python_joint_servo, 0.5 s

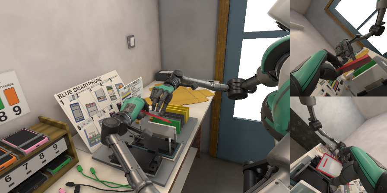R joints 44 37 -35 101 114 -59 -68, 475 -4 165, 14 66 -74, -10 75 65, 79, tips 15 0 125, 24 94 125, 6 93 125, -10 40 66, -21 39 60. L joints 50 42 -42 90 134 -55 -80, 520 39 172, 15 -75 -65, 2 66 -75, 0, tips 14 -40 124, 24 -53 125, 6 -56 125, -10 -43 56, -22 -42 51. Torso joints 259. Base. Camera 198 558 494, 47 -79 -38, -87 -48 -9
right.servo_j([0.760, 0.640, -0.608, 1.764, 1.983, -1.022, -1.180])
right.gripper.move(0.079)
right.move_thumb(0.015, 0.000, 0.125)
right.move_index(0.024, 0.094, 0.125)
right.move_middle(0.006, 0.093, 0.125)
right.move_ring(-0.010, 0.040, 0.066)
right.move_little(-0.021, 0.039, 0.060)
left.servo_j([0.873, 0.728, -0.739, 1.576, 2.343, -0.956, -1.403])
left.gripper.move(0.000)
left.move_thumb(0.014, -0.040, 0.124)
left.move_index(0.024, -0.053, 0.125)
left.move_middle(0.006, -0.056, 0.125)
left.move_ring(-0.010, -0.043, 0.056)
left.move_little(-0.022, -0.042, 0.051)
torso.move(0.259)
base.move(0.000, 0.000, 0.000)

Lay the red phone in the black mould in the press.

right.servo_j([0.757, 0.618, -0.642, 1.764, 1.921, -0.988, -1.202])
right.move_thumb(0.015, 0.000, 0.124)
left.servo_j([0.873, 0.728, -0.739, 1.576, 2.344, -0.956, -1.402])
left.move_thumb(0.019, -0.058, 0.117)
left.move_index(0.021, -0.044, 0.121)
left.move_middle(0.005, -0.047, 0.120)
left.move_ring(-0.011, -0.042, 0.056)
left.move_little(-0.021, -0.041, 0.051)
